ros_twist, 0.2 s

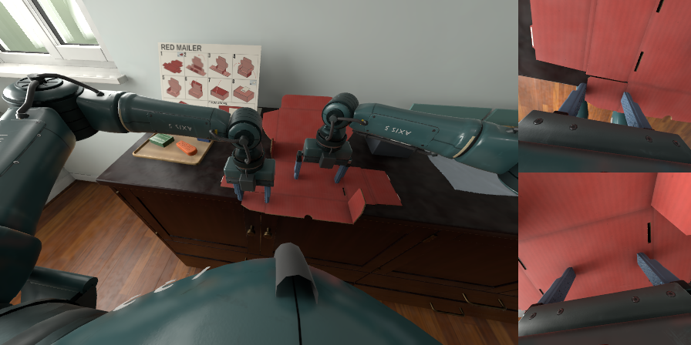R 485 -107 15, 0 0 -100, 2 -100 0, 110. L 382 69 16, 0 -5 -100, 1 -100 5, 63. Base. Head 9 46. Camera 107 12 397, 69 10 -72, 15 -99 0

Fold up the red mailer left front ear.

right_twist: {linear: {x: 0.000, y: 0.000, z: 0.000}, angular: {x: 0.00, y: 0.00, z: 0.00}}
right_gripper: {position: 0.110}
left_twist: {linear: {x: 0.002, y: -0.004, z: 0.046}, angular: {x: -0.08, y: -0.03, z: 0.01}}
left_gripper: {position: 0.062}
cmd_vel: {linear: {x: 0.000, y: 0.000}, angular: {z: 0.00}}
head: {pan: 0.00, tilt: 0.00}
